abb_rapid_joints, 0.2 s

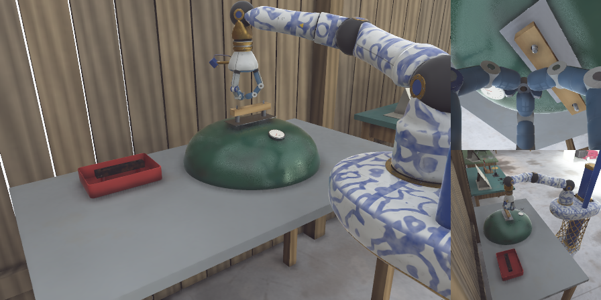R joints 30 79 96 65 98 -100 -78, 641 26 223, 0 0 -100, 42 -91 0, 10, tips 0 -14 132, 10 5 131, -12 6 132. Torso joints 564. Base. Camera -259 693 481, 78 -51 -36, -56 -83 -3
MoveAbsJ [29.9,78.9,96.2,64.9,97.7,-100.3,-78.4], vmax, fine, tool0;
g_MoveTo 10.0;
Set_thumb [0.0,-14.5,131.5];
Set_index [10.2,4.7,131.2];
Set_middle [-11.7,6.3,132.0];
Set_torso [563.5];
Set_base [0.0,0.0,0.0];

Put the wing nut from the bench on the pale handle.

MoveAbsJ [25.9,78.9,95.4,59.4,96.5,-99.5,-87.6], vmax, fine, tool0;
g_MoveTo 0.0;
Set_thumb [0.0,-12.4,130.3];
Set_index [7.2,3.9,129.3];
Set_middle [-6.2,3.5,129.0];
Set_base [0.0,-0.1,0.0];
